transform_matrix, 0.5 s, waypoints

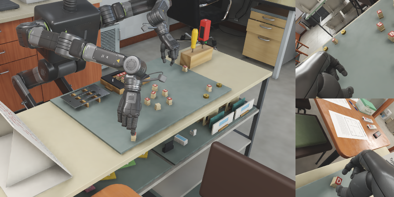R 783 -212 60, 0 0 -100, 63 -78 0, 15, tips 15 26 124, 15 68 126, 6 44 74, -10 41 66, -22 40 60. L 511 265 80, 1 0 -100, -100 -5 -1, 15, tips 15 -26 124, 15 -68 126, 7 -44 74, -10 -40 66, -22 -39 60. Base. Camera 1498 -897 793, -59 62 -52, 70 71 4
right matrix: 0.777 0.629 0.003 0.783 0.629 -0.777 0.002 -0.212 0.003 0.000 -1.000 0.060; gripper: 0.015; thumb: 0.015 0.026 0.124; index: 0.015 0.068 0.126; middle: 0.006 0.044 0.074; ring: -0.010 0.041 0.066; little: -0.022 0.040 0.060
left matrix: 0.049 -0.999 0.008 0.511 -0.999 -0.049 -0.002 0.265 0.002 -0.008 -1.000 0.080; gripper: 0.015; thumb: 0.015 -0.026 0.124; index: 0.015 -0.068 0.126; middle: 0.007 -0.044 0.074; ring: -0.010 -0.040 0.066; little: -0.022 -0.039 0.060
base: 0.000 0.000 0.000

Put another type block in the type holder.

right matrix: 0.783 0.622 0.002 0.782 0.622 -0.783 0.001 -0.212 0.002 0.001 -1.000 0.060; index: 0.015 0.067 0.125; middle: 0.006 0.043 0.074; ring: -0.010 0.041 0.065; little: -0.021 0.040 0.060
left matrix: 0.056 -0.998 0.006 0.544 -0.998 -0.056 -0.001 0.363 0.002 -0.006 -1.000 0.063; ring: -0.010 -0.041 0.065; little: -0.021 -0.039 0.060
